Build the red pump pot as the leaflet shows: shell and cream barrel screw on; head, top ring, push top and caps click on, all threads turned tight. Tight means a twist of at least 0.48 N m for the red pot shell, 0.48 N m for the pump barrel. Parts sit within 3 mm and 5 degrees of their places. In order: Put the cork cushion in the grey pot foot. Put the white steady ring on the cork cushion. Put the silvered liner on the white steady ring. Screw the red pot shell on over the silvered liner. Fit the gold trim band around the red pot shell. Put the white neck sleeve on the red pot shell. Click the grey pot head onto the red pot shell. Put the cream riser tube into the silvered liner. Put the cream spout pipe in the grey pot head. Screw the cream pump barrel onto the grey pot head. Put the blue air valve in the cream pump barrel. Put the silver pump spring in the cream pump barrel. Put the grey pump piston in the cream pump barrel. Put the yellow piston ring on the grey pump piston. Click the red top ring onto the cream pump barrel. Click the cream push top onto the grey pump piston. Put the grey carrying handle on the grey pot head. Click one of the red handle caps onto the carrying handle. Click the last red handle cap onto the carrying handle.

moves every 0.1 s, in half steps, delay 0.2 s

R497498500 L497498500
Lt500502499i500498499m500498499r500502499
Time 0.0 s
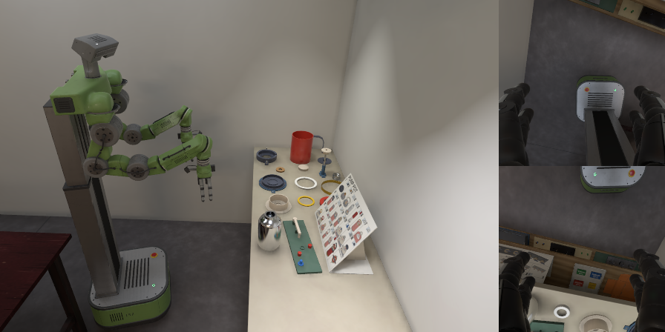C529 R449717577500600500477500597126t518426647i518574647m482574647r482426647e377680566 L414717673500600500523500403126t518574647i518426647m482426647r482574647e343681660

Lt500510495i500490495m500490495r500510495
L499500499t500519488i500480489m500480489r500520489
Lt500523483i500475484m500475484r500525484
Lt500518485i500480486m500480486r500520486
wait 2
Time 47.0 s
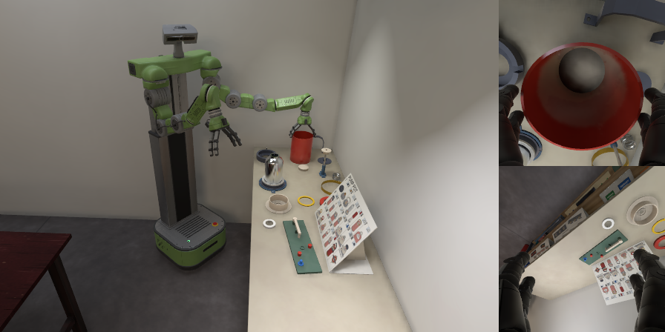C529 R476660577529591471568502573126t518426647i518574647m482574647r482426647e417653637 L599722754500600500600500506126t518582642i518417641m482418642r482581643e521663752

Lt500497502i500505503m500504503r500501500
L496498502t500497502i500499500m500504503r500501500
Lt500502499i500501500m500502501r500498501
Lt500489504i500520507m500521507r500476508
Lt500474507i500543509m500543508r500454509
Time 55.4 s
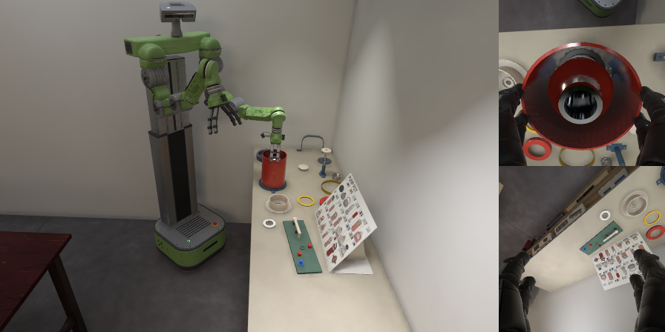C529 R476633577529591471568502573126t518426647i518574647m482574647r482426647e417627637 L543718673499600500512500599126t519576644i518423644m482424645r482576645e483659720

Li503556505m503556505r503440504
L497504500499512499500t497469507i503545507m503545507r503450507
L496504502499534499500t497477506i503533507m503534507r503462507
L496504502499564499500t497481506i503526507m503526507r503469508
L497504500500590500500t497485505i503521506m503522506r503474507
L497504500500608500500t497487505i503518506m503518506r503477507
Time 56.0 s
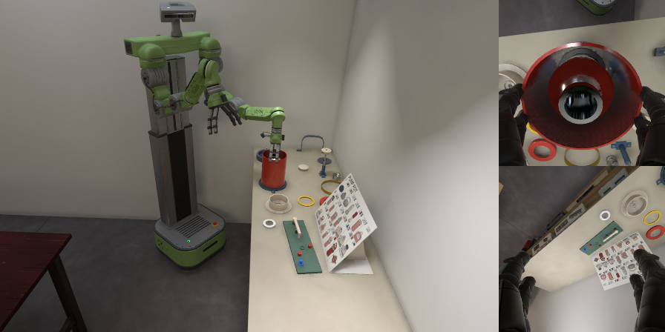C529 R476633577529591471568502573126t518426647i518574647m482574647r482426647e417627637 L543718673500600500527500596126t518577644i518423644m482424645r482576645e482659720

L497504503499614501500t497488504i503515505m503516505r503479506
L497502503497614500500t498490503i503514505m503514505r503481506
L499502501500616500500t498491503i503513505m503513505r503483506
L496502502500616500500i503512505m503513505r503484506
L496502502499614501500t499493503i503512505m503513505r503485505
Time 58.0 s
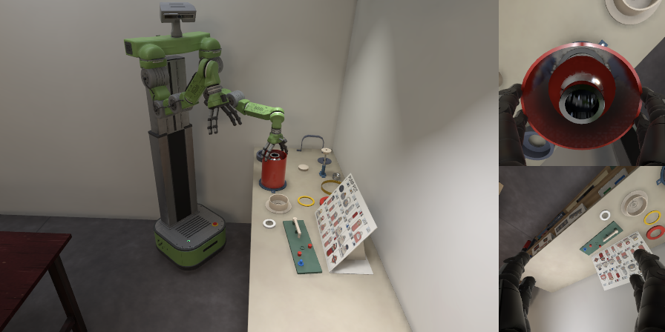C529 R476634577529591471568502573126t518426647i518574647m482574647r482426647e417627637 L543718673500600500408500461126t518577644i518421643m482422644r482577644e482649720

L497498500500522500500t500501500i500500501m500500501r500501500
Lt500501499i500499499m500499499
Lt500501499i500499499m500499499r500501499
L497500500t500502498i500499498m500499498r500502498
Lt500503498i500497498m500497498r500503498
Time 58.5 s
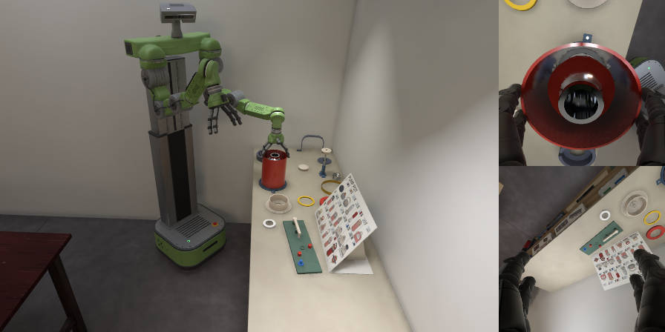C529 R476633577529591471568502573126t518426647i518574647m482574647r482426647e417627637 L543718673500600500400500491126t518578643i518420643m482420643r482579644e482648720

L499498501500500500500t500509494i500491494m500491494r500510493
L497498503t500509494r500508494
Lt501507496i500495497m500494496r500506496
Li500498499
hold
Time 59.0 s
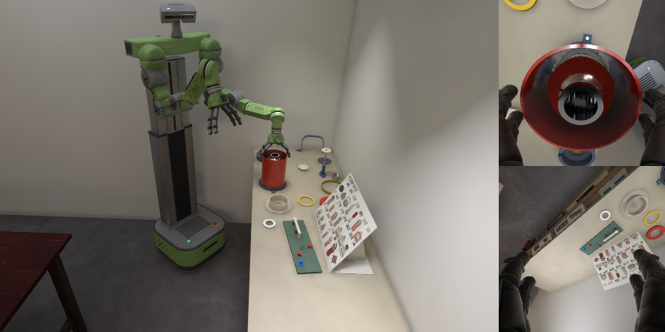C529 R476633577529591471568502573126t518426647i518574647m482574647r482426647e417627637 L543719673500600500400500491126t518587637i518412637m482412638r482587638e482648720

Lr500501500
L499498501500488500500
L499498501500466500500
L499498501500438500500
L499498501500410500500
L499498501500394500500
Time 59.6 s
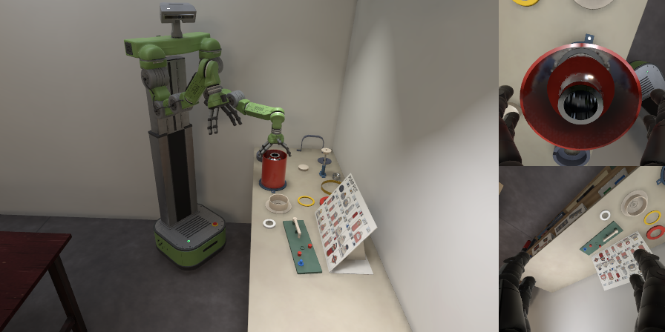C529 R476633577529591471568502573126t518426647i518574647m482574647r482426647e417627637 L543719673500600500403500475126t519589637i518411637m482411637r482589637e482649720

L499498501500388500500
L499500501500386500500
L499500501500388500500
L499498501501388499500
L497498503501386499500
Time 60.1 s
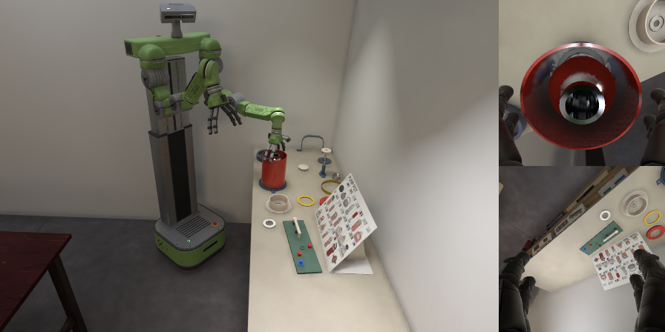C529 R476633577529591471568502573126t518426647i518574647m482574647r482426647e417627637 L543719673499600500466500406126t519589637i518411637m482411637r482589637e482653720

L496498502500386500500
L497498503500388500500
L499498501500388500500
L499500501500386500500
L499500501500386500500
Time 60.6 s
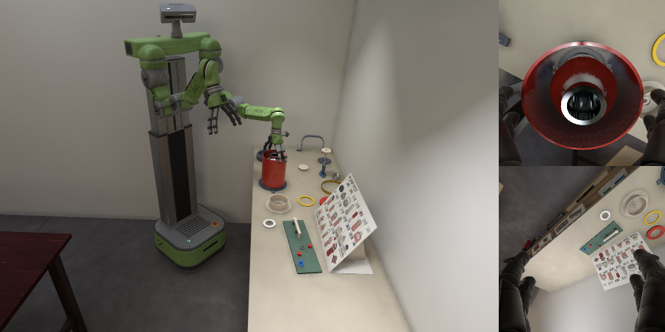C529 R476633577529591471568502573126t518426647i518574647m482574647r482426647e417627637 L543718673500600500562500422126t519589637i518411637m482411637r482589637e482658720

L499498501500388500500
L497498500500388500500
L499498501500386500500
L499498501500386500500
L499498501500388500500
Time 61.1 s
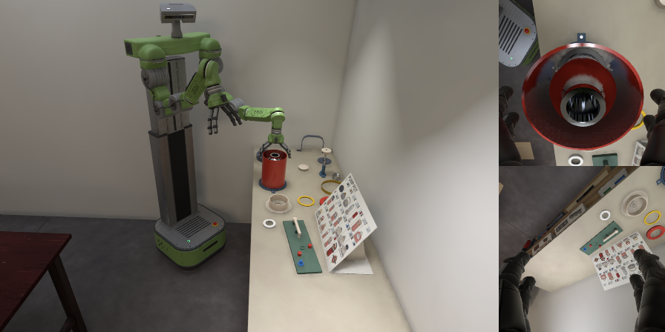C529 R476633577529591471568502573126t518426647i518574647m482574647r482426647e417627637 L543719673500600500599500513126t519589637i518411637m482411637r482589637e482662720

L499498501500388500500
L499498501500388500500
L496500502500388500500
L499500501500386500500
L499498501500386500500e504500498
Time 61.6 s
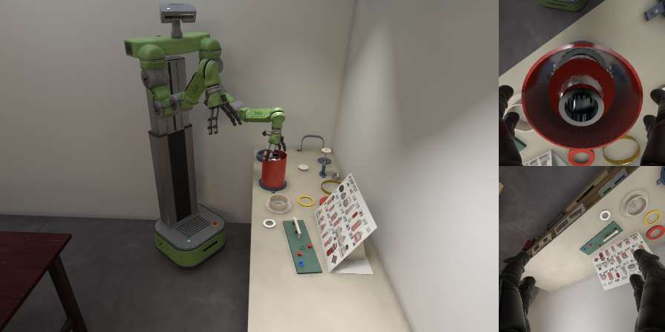C529 R476633577529591471568502573126t518426647i518574647m482574647r482426647e417627637 L543719673500600500541500591126t519589637i518411637m482411637r482589637e482665720

L499498501500386500500
L497498503500400500500
L499498501500422500500
L499498501500450500500
L499500501500478500500
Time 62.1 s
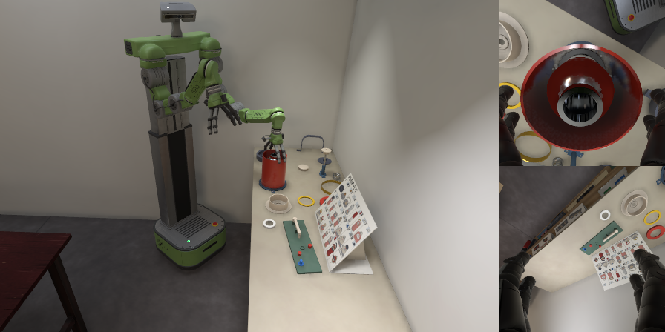C529 R476633577529591471568502573126t518426647i518574647m482574647r482426647e417627637 L543719673500600500448500586126t519589637i518411637m482411637r482589637e483667720

hold
hold
Lt500495504i500506504m500505504r500494504
hold
Lt500495504i500506504m500505504r500494504
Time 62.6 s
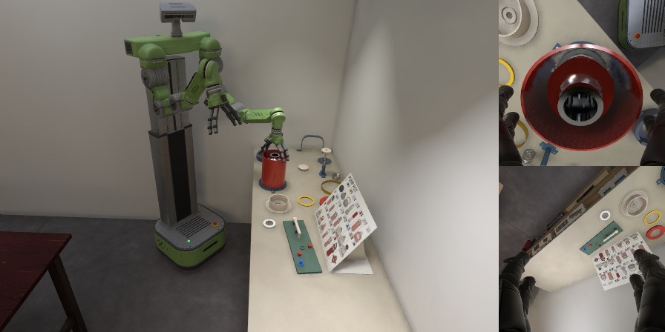C529 R476633577529591471568502573126t518426647i518574647m482574647r482426647e417627637 L543719673500600500436499577126t519588638i518412638m482412638r482588638e483667720

Lt500495503i500505503m500506504r500494503
Lt500495503i500505503m500507504r500495503
Lt500495503m500507504r500495503
Li500504502m500507503
Lt500497502i500504503m500501501r500499501
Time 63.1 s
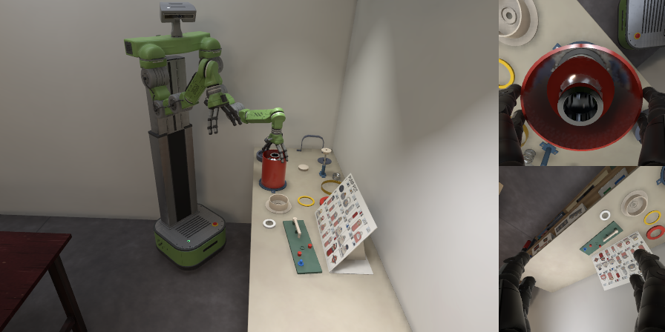C529 R476633577529591471568502573126t518426647i518574647m482574647r482426647e417627637 L543719673500600500436500577126t519580643i518420643m482420643r482580643e483667720

Lt500502499m500501500r500501500
Lt500498500i500503501m500506502r500495502
Lt500494502i500508503m500513505r500489505
Lt500491503i500512504m500515506r500485505
Li500512504
Lm500514505
Lr500488504
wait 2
L497498503500522500500
L497498503500548500500
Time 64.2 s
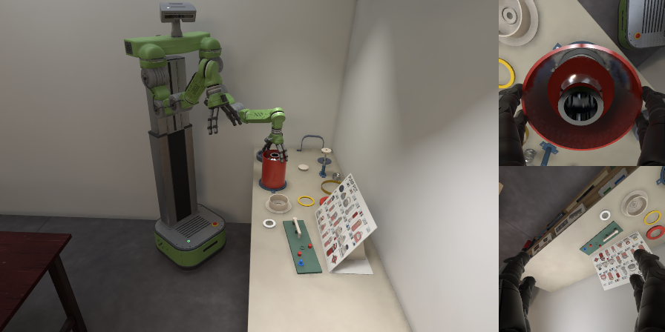C529 R476633577529591471568502573126t518426647i518574647m482574647r482426647e417627637 L543719673500600500436500577126t519578644i518423644m482422644r482578644e483667720

L496500502500578500500
L496498502500600500500
L497498503499610501500
L499498501499612501500
L499498501500612500500
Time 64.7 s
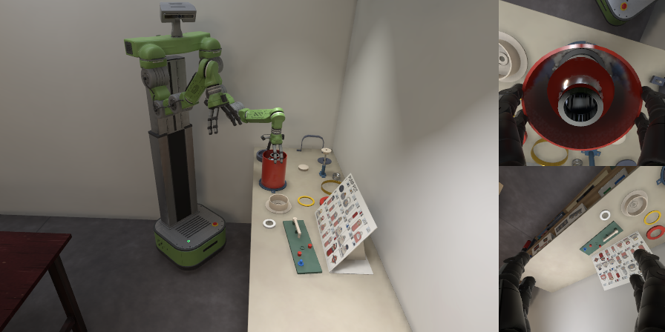C529 R476633577529591471568502573126t518426647i518574647m482574647r482426647e416627637 L543719673500600500501500600126t519578644i518423644m482422644r482578644e482665720

L499498501499612499500
L499498501499612499500
L499498501500612500500
L499498501500612500500
L499496501500612500500
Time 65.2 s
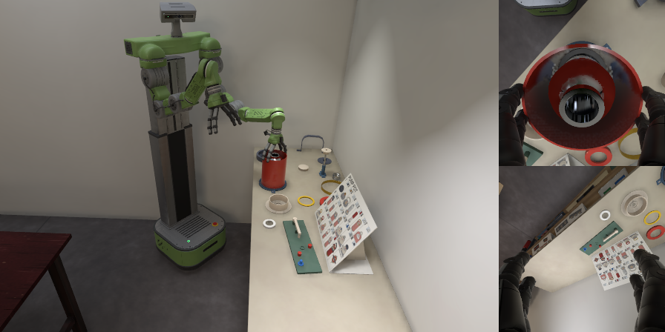C529 R476633577529591471568502573126t518426647i518574647m482574647r482426647e417627637 L543719673500600500586500552126t519578644i518423644m482422644r482578644e482663720

L497496500500612500500
L497496500500612500500
L497496500499610501500
L497496500499612501500
L497496500500612500500
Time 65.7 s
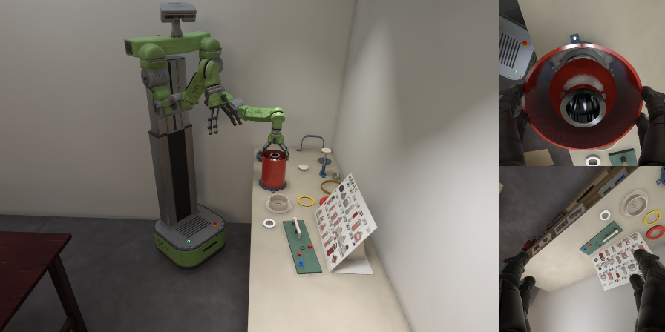C529 R476633577529591471568502573126t518426647i518574647m482574647r482426647e417627637 L543719673500600500589500455126t519578644i518423644m482422644r482578644e482660720

L497496500500612500500
L497496500500612500500
L497496500500612500500
L497496500500612500500
L496496502500610500500
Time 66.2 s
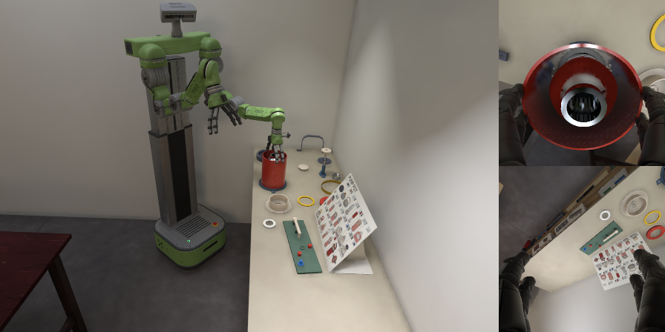C529 R476633577529591471568502573126t518426647i518574647m482574647r482426647e417627637 L543719673500600500508500400126t519578644i518423644m482422644r482578644e482657720

L496496502500612500500
L496496502500608500500
L497494500500588500500t499494502i500512504m500512504
L497494500499564501500
L496494502499548501500
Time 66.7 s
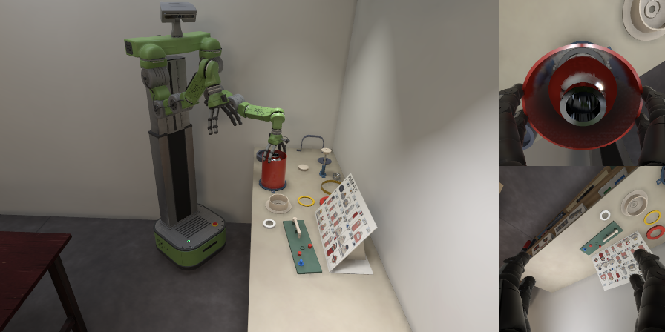C529 R476634577529591471568502573126t518426647i518574647m482574647r482426647e416627637 L543719673500600501425500434126t519578644i518423644m482422644r482578644e482653720

L496494502499538499500
L497494500499530499500
L497496500500526500500
L497496500500522500500
L497496500500518500500
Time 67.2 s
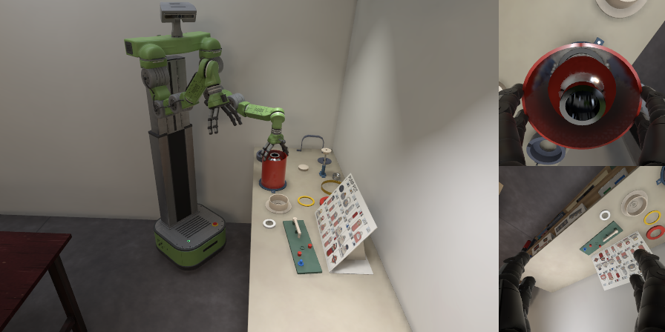C529 R476633577529591471568502573126t518426647i518574647m482574647r482426647e416627637 L543719673500600500409500459126t519578644i518423644m482423644r482578644e482652720

L497498500500512500500
L499500501500508500500
Li501513505m501511504r501487505
L496500502
hold
hold
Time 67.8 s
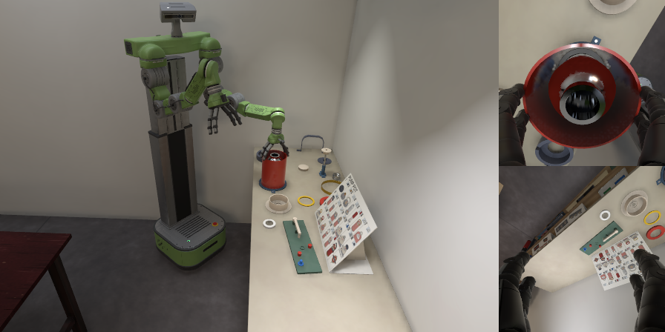C529 R476633577529591471568502573126t518426647i518574647m482574647r482426647e417627637 L543718673500600500406500465126t519577644i518423644m482423644r482578644e482652720

Lt499496502i501510504m501508504r501491504
Lt500499500i500503501m500503501r500497501
Lt500501500i500499500m500500499r500501500
Lt500501499i500499499m500499499r500501499
Lt500502499i500499499m500498499r500502499
Lt500503498i500499499m500498499r500503498
Lt500507495i500495496m500495496r500506495
Lt499506496i500493495m500493495r500505496
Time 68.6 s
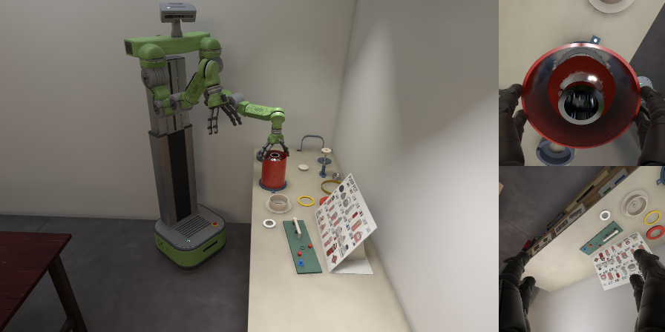C529 R476633577529591471568502573126t518426647i518574647m482574647r482426647e417627637 L543719673499600500406499467126t519579643i518420643m482420643r482579643e482652720

Li500495497
Lm500497499r500503499
L500498503
hold
hold
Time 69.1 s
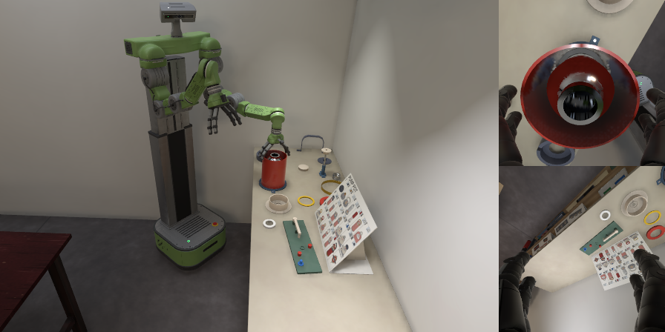C529 R476633577529591471568502573126t518426647i518574647m482574647r482426647e416627637 L543719673500600500406500467126t518586639i518414639m482413638r482585639e482652720

hold
L497480500
L497462500t500504498i500497498m500497498r500503498
L499448501
L497450503i500497498
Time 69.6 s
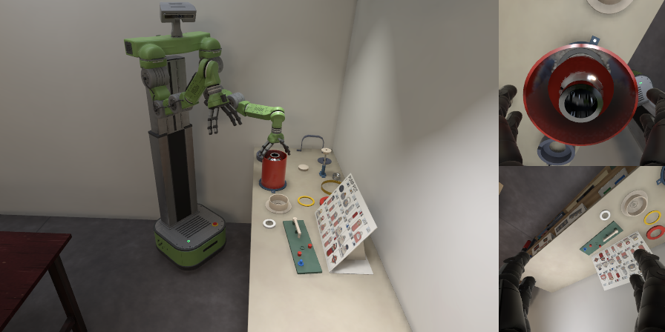C529 R476633577529591471568502573126t518426647i518574647m482574647r482426647e417627637 L543715673500600500406500467126t518586638i518414639m482414639r482586639e482650720

L497474503
L499504501m500499499r500501499
L499514501
hold
hold
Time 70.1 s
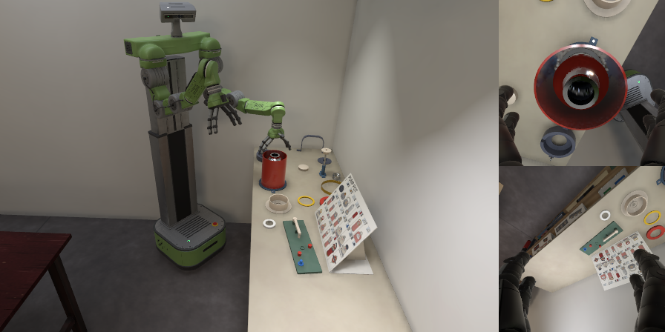C529 R476633577529591471568502573126t518426647i518574647m482574647r482426647e417627637 L543711673500600500406500467126t518590637i518411637m482411637r482589637e482649720

hold
B501500499
B506500490
B515499474
B525498456
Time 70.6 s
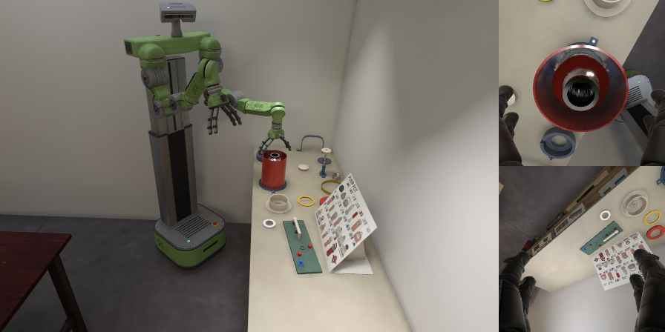C529 R475633576529591470569502573126t518426647i518574647m482574647r482426647e416627636 L543711671500600500405500468126t518590637i518411637m482410637r482589637e483649719

B533497443
B537496436
B537496437
B532497445
B524498459
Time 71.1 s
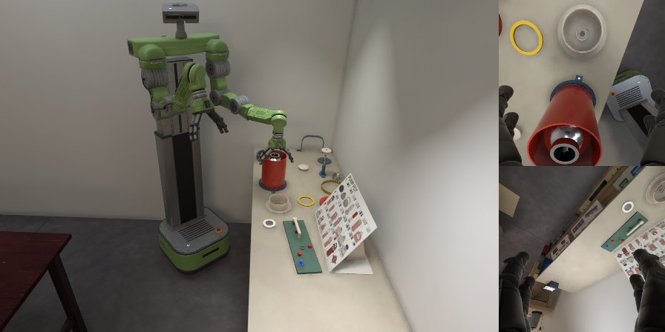C529 R455634550522591466582502558126t518426647i518574647m482574647r482426647e409627621 L541712630499600500401499487126t518590637i518411637m482410637r482589637e490649690

B512499477
B506500487
B510502481
B521505464
B530506447
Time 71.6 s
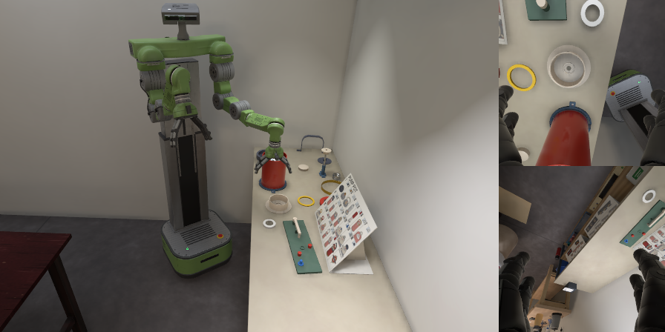C529 R441632541519591463587502549126t518426647i518574647m482574647r482426647e404627616 L534710612500600500400500497126t518590637i518411637m482410637r482589637e491649675

B536507437
B538507436
B534506441
B526504453
B516503471
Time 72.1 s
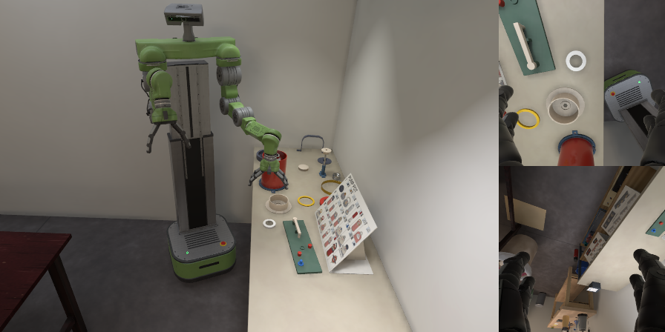C529 R419635521510592461595502530126t518426647i518574647m482574647r482426647e396627605 L525712572499600501402499518126t518590637i518411637m482410637r482589637e494649645

B507502486
B507504484
B515509469
B525513451
B531516440
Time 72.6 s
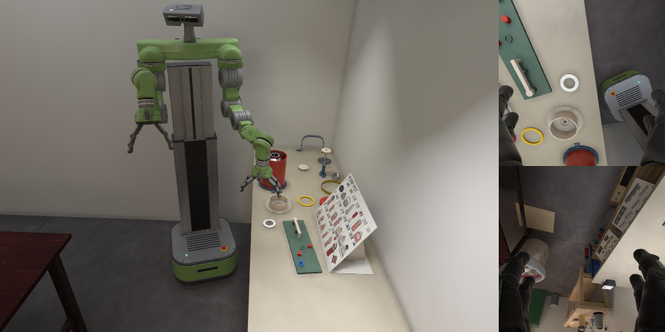C529 R405632521507591459598502521126t518426647i518574647m482574647r482426647e392627602 L515709561500600499404500527126t518590637i518411637m482410637r482589637e493649633

B534517436
B532516440
L497494506 B526513449
B517508466
B507504484
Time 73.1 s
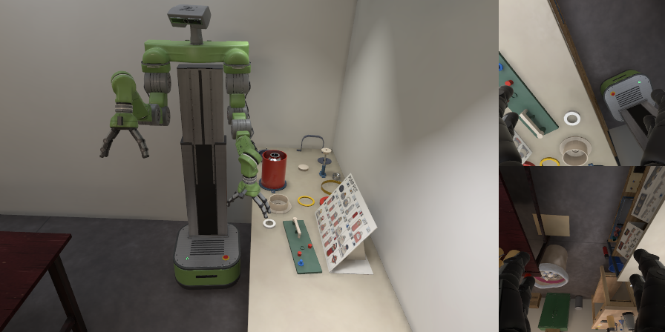C529 R383635510498592460600502500126t518426647i518574647m482574647r482426647e386627597 L499712527500600501412499547126t518590637i518411637m482410637r482589637e491649606

hold
hold
hold
hold
hold
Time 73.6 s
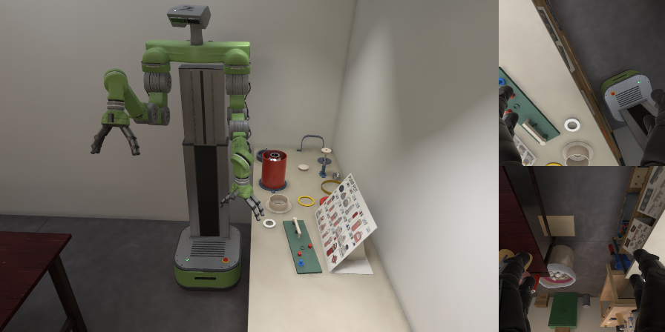C529 R378633514497591459600502497126t518426647i518574647m482574647r482426647e385627597 L495710526500600500413500549126t518590637i518411637m482410637r482589637e490649603

hold
hold
hold
hold
hold
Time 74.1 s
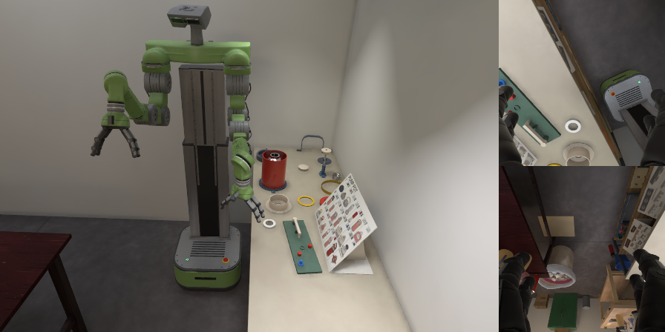C529 R378634512497591459600502498126t518426647i518574647m482574647r482426647e385627597 L495711525500600500413500549126t518590637i518411637m482410637r482589637e490649603

L523492502500496500500
L547484503500490500500
L577476506500484500500
L595472510500480500500
L608468517500478500500
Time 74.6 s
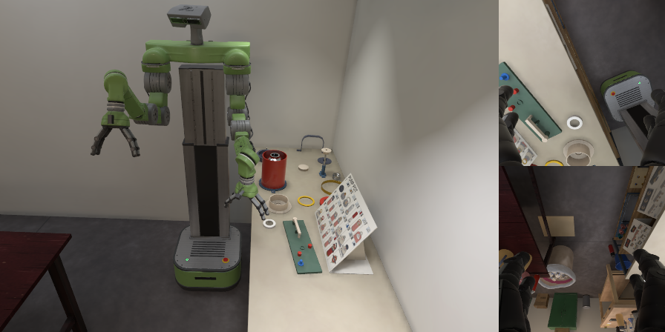C529 R378634512497591459600502498126t518426647i518574647m482574647r482426647e385627597 L504708526500600500410500543126t518590637i518411637m482410637r482589637e494647603

L610472524500478500500
L608478528500478500500
L605484531501476499500
L606488537500476497500
L606492543500476497500
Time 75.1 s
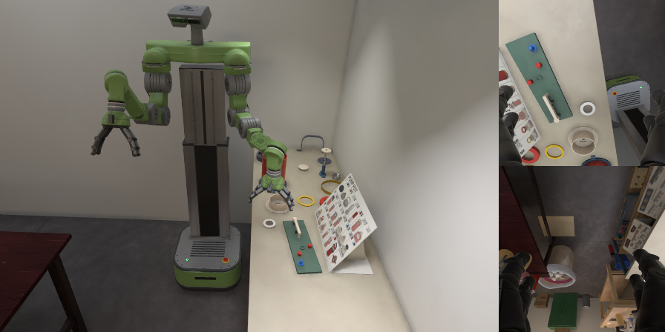C529 R379633513497591459600502498126t518426647i518574647m482574647r482426647e385627597 L532702531499600500403499524126t518590637i518411637m482410637r482589637e505644603

L604496547501478499500
L602498550500478500500
L602498550499478499500
L600498551500478497500
L595498557501476499500
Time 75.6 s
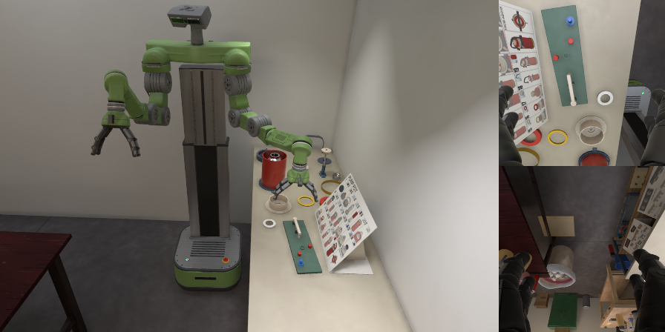C529 R379633512497591459600502498126t518426647i518574647m482574647r482426647e385627597 L559701542499600500400499504126t518590637i518411637m482410637r482589637e517643607

L589500566501476499500
L584502574499476499500
L577502581499478499500
L569504590501478499500
L562504595501478499500
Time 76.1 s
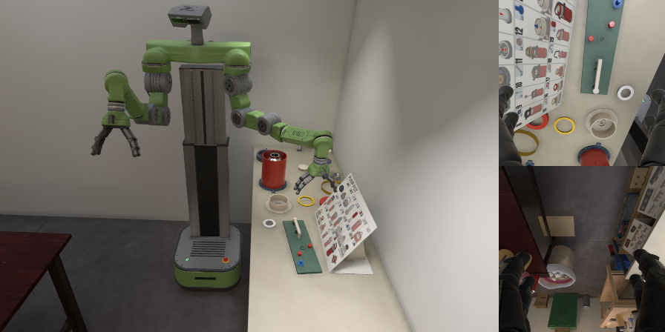C529 R379633512497591459600502498126t518426647i518574647m482574647r482426647e385627597 L583702559499600499402499483126t518590637i518411637m482410637r482589637e527643613

L555506599501478499500
L549506602501478499500
L548506603501478499500
L548506603500478500500
L548506603500478500500
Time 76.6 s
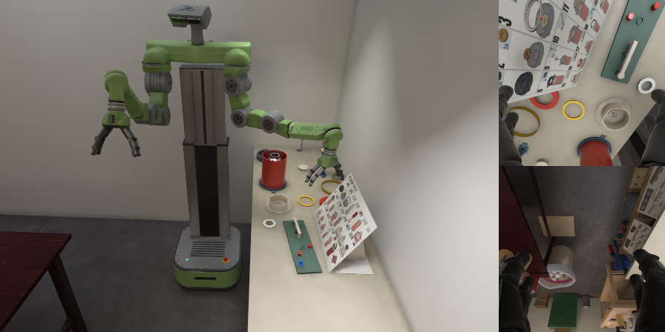C529 R379633512497591459600502498126t518426647i518574647m482574647r482426647e385627597 L598704584499600500407499463126t518590637i518411637m482410637r482589637e532644624

L548506603501478499500
L549506602501480499500
L549506602501480499500
L548506603501478499500
L548506603501478499500
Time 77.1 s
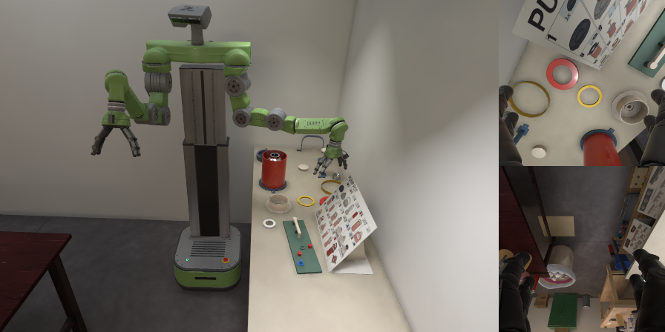C529 R379633513497591459600502498126t518426647i518574647m482574647r482426647e385627596 L612706611499600500416499446126t518590637i518411637m482410637r482589637e538645634

L549506602501478499500
L549506602501478499500
L548506603501478499500
L547506602500480497500
L546504599500480497500
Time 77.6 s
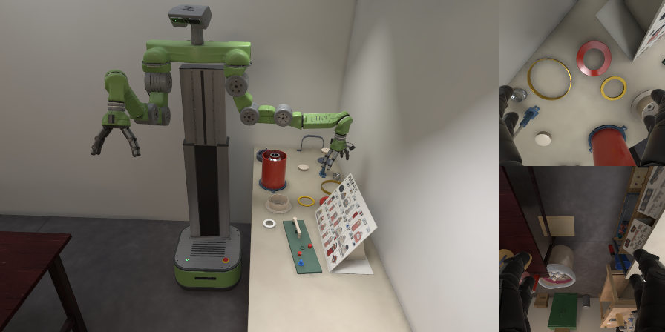C529 R379633513497591459600502498126t518426647i518574647m482574647r482426647e385627596 L625708637499600500428499430126t518590637i518411637m482410637r482589637e549642644

L543504594500480500500
L534502574501484499500
L522502549500490497500
L512500525
hold
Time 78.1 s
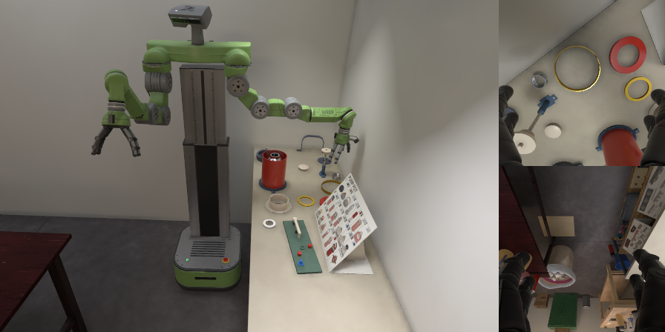C529 R379633513497591459600502498126t518426647i518574647m482574647r482426647e384627596 L636710658499600500440499420126t518590637i518411637m482410637r482589637e560636654

hold
hold
hold
L497498503
R499500504 L497502503e500506500
R497510503e501510499 L497510503e501516499
